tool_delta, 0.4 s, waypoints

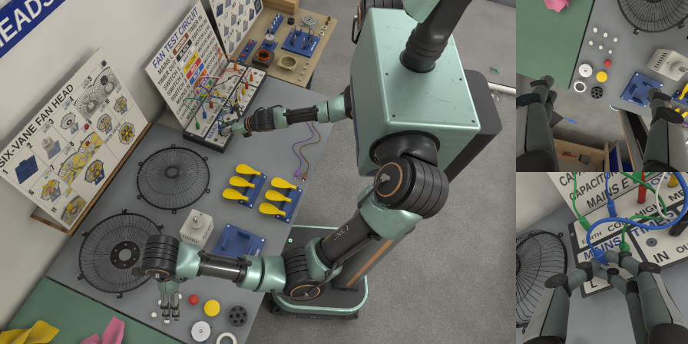R -82 1200 900, -68 67 30, 61 28 75, 0, tips 0 -10 146, 12 11 146, -12 -5 141. L -162 991 249, 0 100 0, 5 0 100, 126, tips 0 75 145, 12 -74 147, -12 -74 147. Base. Camera 2070, 4 86 51, 100 -5 0

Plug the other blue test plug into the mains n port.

R505500503522497498500t500512495i500482492m500501500 L500500500500500500500 B500500500
